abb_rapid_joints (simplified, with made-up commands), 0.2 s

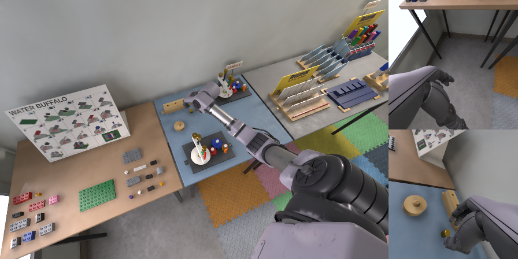R joints 15 31 82 32 -60 -16, 553 -494 82, 2 -14 -99, 99 16 0, 33, tips 15 23 124, 23 71 126, 5 71 125, -11 40 66, -27 38 60. L joints -62 26 133 20 -56 35, 77 288 12, -41 -34 -84, -86 -17 49, 96, tips 15 12 123, 26 -105 124, 5 -106 125, -16 -106 122, -40 -102 103. Torso joints 500. Base. Head -53 60. Camera 200 -53 815, 30 -40 -87, -80 -60 0
T_ROB_R: MoveAbsJ [14.6,30.7,82.2,31.7,-60.1,-16.1], v10, fine, tool0;
T_ROB_R: g_MoveTo 33.2;
T_ROB_R: Set_thumb [14.8,22.6,124.3];
T_ROB_R: Set_index [22.6,71.0,125.6];
T_ROB_R: Set_middle [5.0,70.6,125.2];
T_ROB_R: Set_ring [-11.3,39.8,66.1];
T_ROB_R: Set_little [-27.0,37.5,59.6];
T_ROB_L: MoveAbsJ [-62.2,26.0,133.0,19.9,-55.6,34.6], v10, fine, tool0;
T_ROB_L: g_MoveTo 96.0;
T_ROB_L: Set_thumb [15.0,12.0,123.1];
T_ROB_L: Set_index [25.9,-105.4,124.4];
T_ROB_L: Set_middle [5.0,-106.2,125.3];
T_ROB_L: Set_ring [-16.1,-106.3,121.7];
T_ROB_L: Set_little [-39.7,-102.0,103.2];
Set_torso [499.9];
Set_base [0.0,0.0,0.0];
Set_head [-52.8,60.1];

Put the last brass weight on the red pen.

T_ROB_R: MoveAbsJ [20.8,29.7,70.3,35.3,-56.0,-29.2], v300, fine, tool0;
T_ROB_R: g_MoveTo 33.4;
T_ROB_R: Set_thumb [14.8,22.4,124.3];
T_ROB_R: Set_index [22.5,71.1,125.6];
T_ROB_R: Set_ring [-11.5,39.8,65.3];
T_ROB_L: MoveAbsJ [-62.3,26.1,133.0,20.0,-55.5,34.7], v10, fine, tool0;
Set_base [0.0,-0.2,0.0];
